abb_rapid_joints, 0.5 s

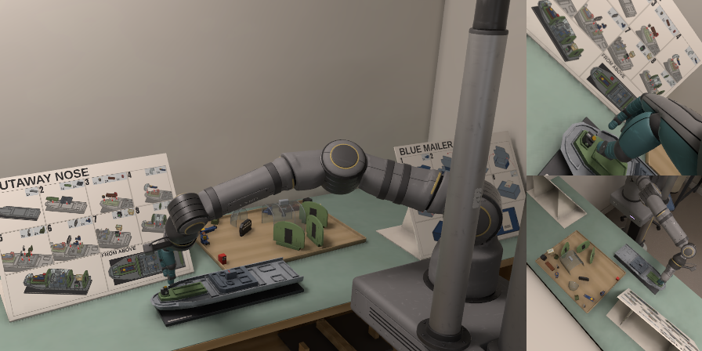R joints -44 72 52 53 89 -74 -83, 386 509 84, 1 0 -100, 100 -1 1, 13, tips 13 21 105, 13 57 106, 6 37 62. Torso joints 576. Base. Camera -669 817 710, 84 -42 -34, -44 -90 2
MoveAbsJ [-43.7,72.0,52.0,53.2,89.4,-74.2,-83.2], vmax, fine, tool0;
g_MoveTo 12.8;
Set_thumb [12.6,21.4,104.7];
Set_index [12.6,57.0,105.6];
Set_middle [5.5,36.7,62.2];
Set_torso [575.9];
Set_base [0.0,0.0,0.0];

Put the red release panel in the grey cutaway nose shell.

MoveAbsJ [-21.7,62.0,52.2,76.6,88.2,-62.7,-84.1], vmax, fine, tool0;
g_MoveTo 12.9;
Set_thumb [12.5,20.9,104.7];
Set_index [12.5,56.5,105.6];
Set_middle [5.6,36.1,61.8];
Set_base [0.0,0.1,0.0];
